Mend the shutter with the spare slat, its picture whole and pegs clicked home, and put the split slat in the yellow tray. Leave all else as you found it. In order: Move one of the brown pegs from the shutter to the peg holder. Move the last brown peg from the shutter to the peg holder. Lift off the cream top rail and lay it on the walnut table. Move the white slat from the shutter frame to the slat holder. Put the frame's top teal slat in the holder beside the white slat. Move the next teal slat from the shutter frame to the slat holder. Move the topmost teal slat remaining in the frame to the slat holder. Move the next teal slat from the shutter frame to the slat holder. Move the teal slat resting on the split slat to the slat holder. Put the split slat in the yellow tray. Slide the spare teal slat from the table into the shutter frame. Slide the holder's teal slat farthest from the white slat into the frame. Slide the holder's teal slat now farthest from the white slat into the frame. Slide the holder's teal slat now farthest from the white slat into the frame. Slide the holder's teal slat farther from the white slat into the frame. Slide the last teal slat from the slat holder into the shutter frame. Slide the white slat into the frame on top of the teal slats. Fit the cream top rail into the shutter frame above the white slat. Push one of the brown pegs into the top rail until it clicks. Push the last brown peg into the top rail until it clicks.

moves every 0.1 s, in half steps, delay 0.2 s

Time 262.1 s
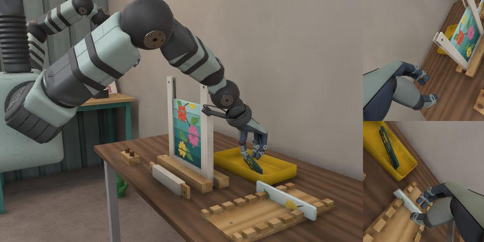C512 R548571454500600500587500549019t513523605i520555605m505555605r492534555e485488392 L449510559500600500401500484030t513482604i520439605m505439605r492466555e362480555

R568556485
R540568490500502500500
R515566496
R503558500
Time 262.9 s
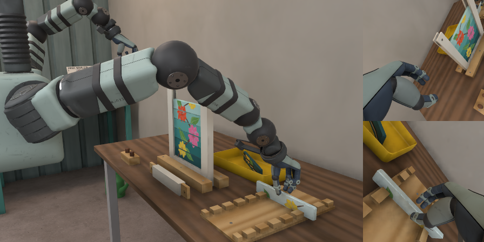C512 R566595450500600500587500549019t513523605i520555605m505555605r492534555e496507402 L449510559500600500401500484030t513482604i520439605m505439605r492466555e362480555

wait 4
R497498500
hold
hold
hold
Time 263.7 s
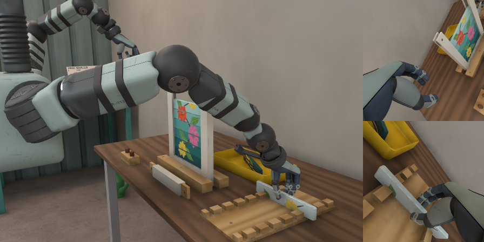C512 R566597450500600500587500549019t513523605i520555605m505555605r492534555e497509402 L449510559500600500401500484030t513482604i520439605m505439605r492466555e362480555

R499500502t500505500i500497500m500496500
R500504503t500507500i500495500m500495500
R502506504m500495500
R500506503t500507500i500495500m500494500
R499506502t500506500i500495500m500494500
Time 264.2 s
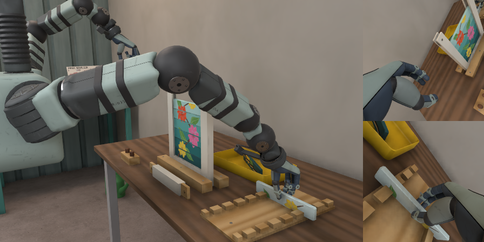C512 R566598451500600500587500549011t513528605i520552605m505551606r492534555e497509403 L449510559500600500401500484030t513482604i520439605m505439605r492466555e362480555

R499506502t500501499i499495500m500500499
Rt500507497i499498499m500498498
Rt501511496i499498499m500496498r500500498
hold
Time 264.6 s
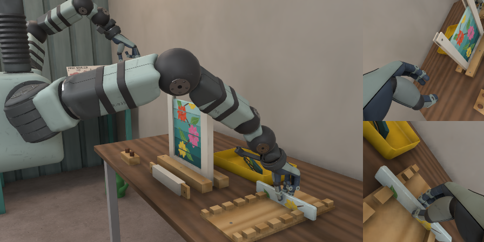C512 R567599451500600500587500549007t512529606i520548606m505549606r492534555e498510404 L449510559500600500401500484030t513482604i520439605m505439605r492466555e362480555

Ri499497498r500500497
Rt501509497i499496498m500496498
hold
Rr500500498
hold
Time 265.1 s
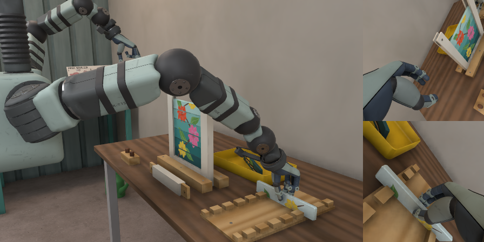C512 R567599451500600500587500549006t512531605i520549605m505549606r492534552e498510404 L449510559500600500401500484030t513482604i520439605m505439605r492466555e362480555

R498496499e501506496
R498476499r500501498
R497452498
R497422498
R496404499
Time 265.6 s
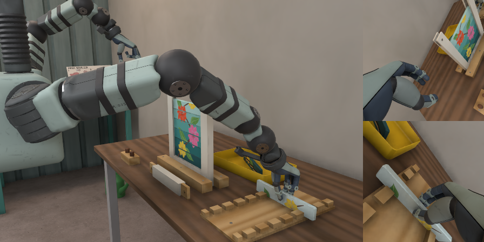C512 R567598451499600500587500549006t512531605i520549605m505549606r492534550e497510403 L449510559500600500401500484030t513482604i520439605m505439605r492466555e362480555

R490392503t502508498m500495498r500501499
R484392505
R479394509
R473394510
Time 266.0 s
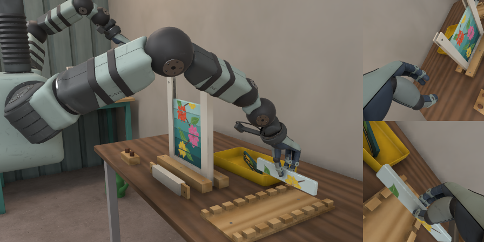C512 R566579451500600500587500549006t513531605i520549605m505549605r492535549e493499400 L449510559500600500401500484030t513482604i520439605m505439605r492466555e362480555

R470394510500498500500
R469394512
R469396512e469460502
R469396512
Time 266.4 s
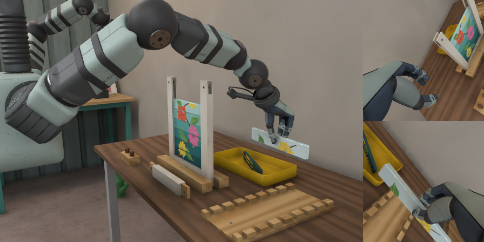C512 R561556453500600500587500549006t513530605i520549605m506549605r492536548e486487399 L449510559500600500401500484030t513482604i520439605m505439605r492466555e362480555

R470396510
R469396515
R461402523
R454408533
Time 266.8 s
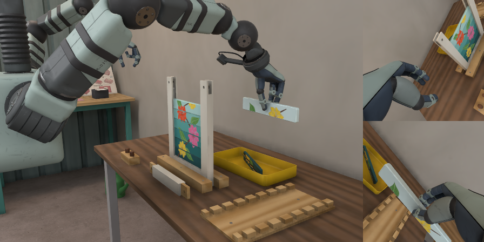C512 R555534456500600500587500549006t513530605i520549605m506549605r492536548e478478399 L449510559500600500401500484030t513482604i520439605m505439605r492466555e362480555

R446422547
R439438560
R435460569
R432478576t500509497i500497499m499496498
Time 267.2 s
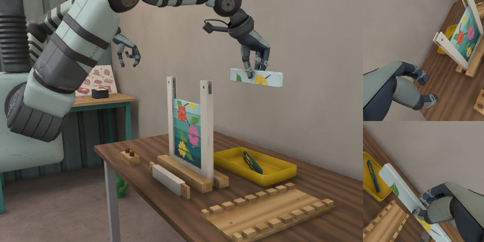C512 R545515463500600500587500549006t513530605i520549605m506549605r492536548e470470405 L449510559500600500401500484030t513482604i520439605m505439605r492466555e362480555

R431492581
R431496581
R431498581
R431498581
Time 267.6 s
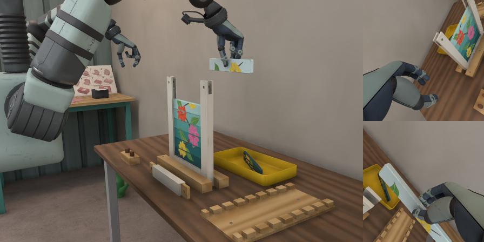C512 R531509480500600499587500549006t513531605i520550605m505549605r492536548e463466414 L449510559500600500401500484030t513482604i520439605m505439605r492466555e362480555

R431500581
R432500579
R433504578501498498500
R442508572e483514557
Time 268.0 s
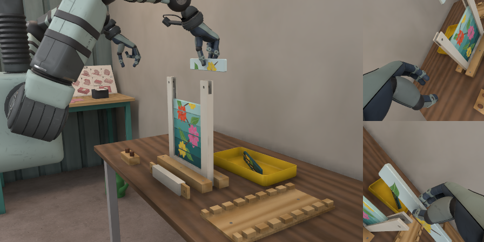C512 R516509497500600499587500549006t513531605i521550605m505549605r492536548e457464426 L449510559500600500401500484030t513482604i520439605m505439605r492466555e362480555

R459514556
R476518537502500501500
R490512517
R496504502
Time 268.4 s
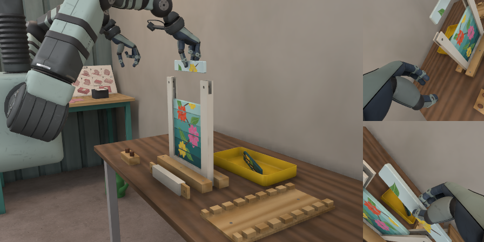C512 R504511513501600499587500550006t513531605i521550605m505549605r492536548e453467437 L449510559500600500401500484030t513482604i520439605m505439605r492466555e362480555

hold
hold
R500498497
hold
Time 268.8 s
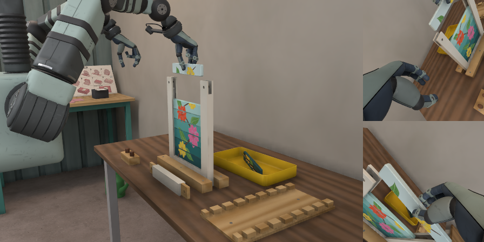C512 R503513516500600500587500550006t513531605i521550605m505549605r492536548e453467439 L449510559500600500401500484030t513482604i520439605m505439605r492466555e362480555

R500500497
R502504497498496499500
R502508497498492499500
R502512497498494499500
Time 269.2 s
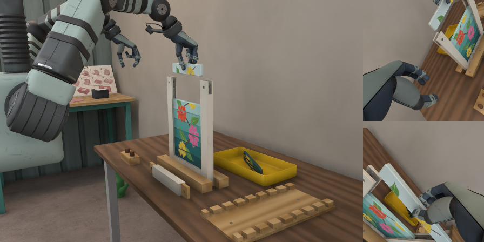C512 R503513516500600500587500550006t513531605i521550605m505549605r492536548e453467439 L449510559500600500401500484030t513482604i520439605m505439605r492466555e362480555

R501510498500496497500
hold
hold
hold
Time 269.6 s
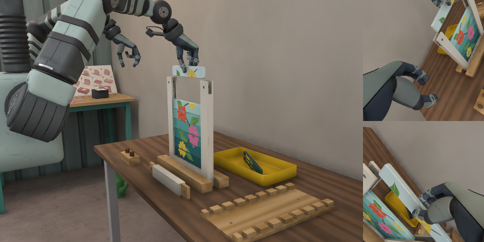C512 R504516516502600499584499554006t513531605i521550605m505549605r492536548e454468438 L449510559500600500401500484030t513482604i520439605m505439605r492466555e362480555

hold
hold
R499498494
R500500493t499508498i499496499m500497499
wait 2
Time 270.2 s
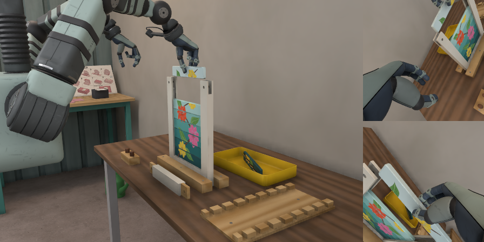C512 R504516516502600499584499554006t513531605i521550605m505549605r492536548e454468438 L449510559500600500401500484030t513482604i520439605m505439605r492466555e362480555

hold
R497498498499504502500
R496498499498508503500
R496498499
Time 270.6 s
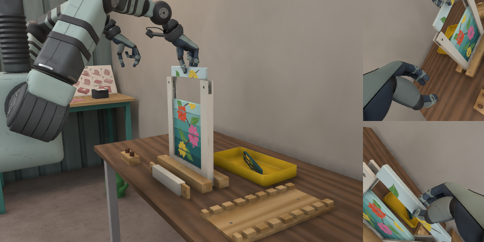C512 R504516515502600499584499554006t512531605i520549605m505549606r492536548e454468438 L449510559500600500401500484030t513482604i520439605m505439605r492466555e362480555

Rt501508497m500496498
R498500496500502500500
R500502497
R500504497
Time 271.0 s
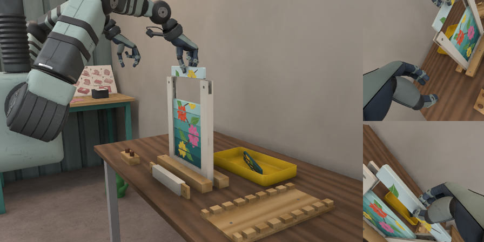C512 R503516516500600497586501551006t512531605i520549605m505549606r492536548e453468440 L449510559500600499401500484030t513482604i520439605m505439605r492466555e362480555

R500504497
R498506496
R498506496
hold
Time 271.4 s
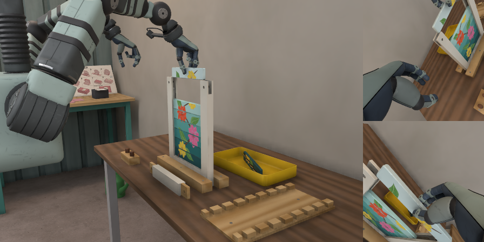C512 R504517516500600497587501550006t512531605i520549605m505549605r492536548e453468440 L449510559500600500401500484030t513482604i520439605m505439605r492466555e362480555

R500500497
hold
hold
R500514497
R500532497
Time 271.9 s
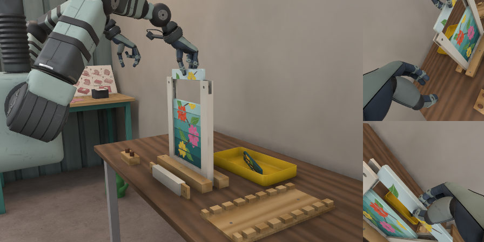C512 R503518516500600497587501550006t512531605i520549605m505549605r492536548e453468440 L449510559500600500401500484030t513482604i520439605m505439605r492466555e362480555

R498542496
R498544496
R497548498
R498550499
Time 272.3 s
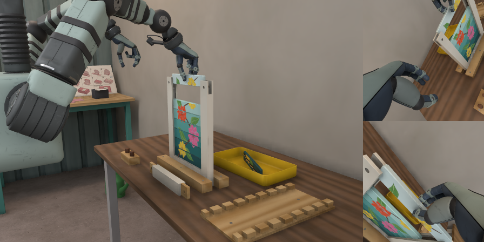C512 R503524516500600497587501550006t512531605i520549605m505549605r492536548e456469439 L449510559500600500401500484030t513482604i520439605m505439605r492466555e362480555

R500544497
R500534497
R500518497
hold
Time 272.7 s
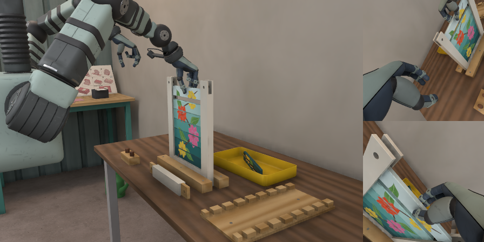C512 R503534516500600497587501550006t512531605i520549605m505549605r492536548e459471440 L449510559500600500401500484030t513482604i520439605m505439605r492466555e362480555

hold
R498500496t501506498i499497499m500497499
Rt500502500i500499500m500499500
Rt500499500i500501500m500501500
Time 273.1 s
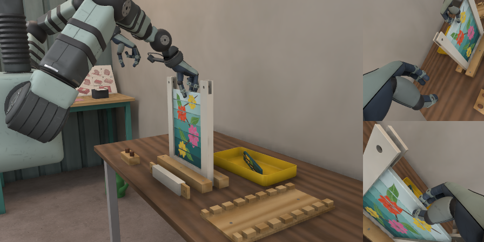C512 R503536516500600497587501550006t512531605i520549605m505549605r492536548e460472440 L449510559500600500401500484030t513482604i520439605m505439605r492466555e362480555

R500498497
R500496497t500499500i500501500m500501500
R500492497i500501500m500501500
R500474497t500497500i500503500m500503500
R495458494t500493500i500506500m500506500r500499502
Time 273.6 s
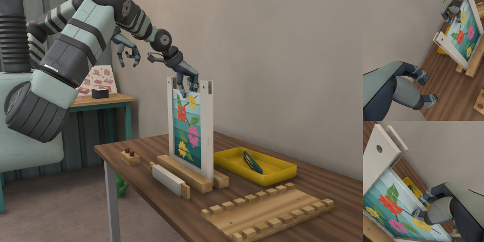C512 R503536516500600497587501550009t512529605i520551605m505551606r492536548e460472440 L449510559500600500401500484030t513482604i520439605m505439605r492466555e362480555

R475454477t500490500i500509500m500509500r500499504
R455462457t500489500i500511500m500511500r500499505
R441488442t500490500i500510500m500510500r500499505
R436522438
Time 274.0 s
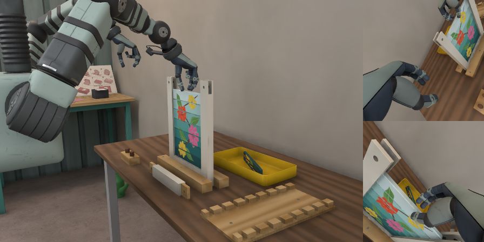C512 R501530514500600497586501550021t512523605i520556605m505556606r492535550e457469437 L449510559500600499401500484030t513482604i520439605m505439605r492466555e362480555

R452558450
R473582466r500500501e531510485
R486596475502500501500
R493600480
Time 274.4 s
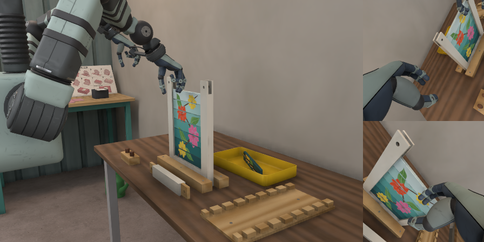C512 R490533503501600498587501550039t512514605i520566606m505566606r492534555e456464426 L449510559500600500401500484030t513482604i520439605m505439605r492466555e362480555

R493600480
R490598480502500501500
R493598480
R494600481
